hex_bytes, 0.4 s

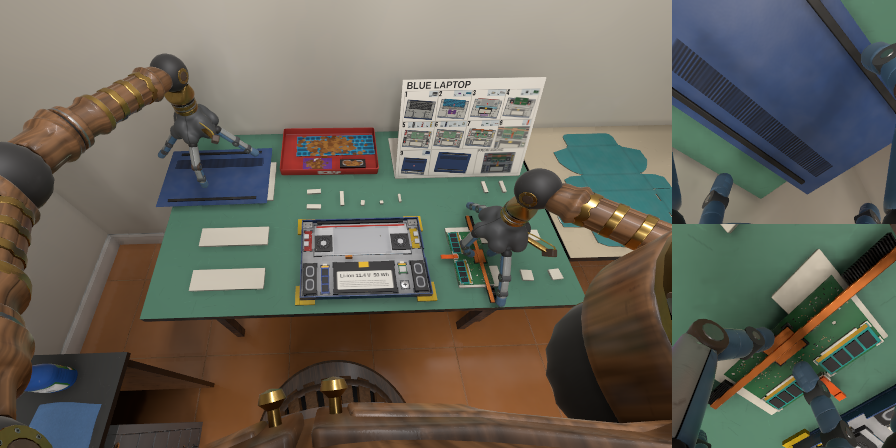R 404 779 389, 0 100 0, -100 0 -3, 34, tips 0 -27 179, 146 0 157, 0 27 179, -146 0 157. L -395 724 694, 0 100 0, 3 0 -100, 186, tips 0 103 179, 144 0 159, 0 -103 179, -144 0 159. Base. Head -10 58. Camera 815, 0 85 53, 100 0 0

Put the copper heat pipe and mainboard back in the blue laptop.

806802868800800800D348008008008008008008008008008008008008008008008008008000C8800800800800800800800800800800800800800800800800800
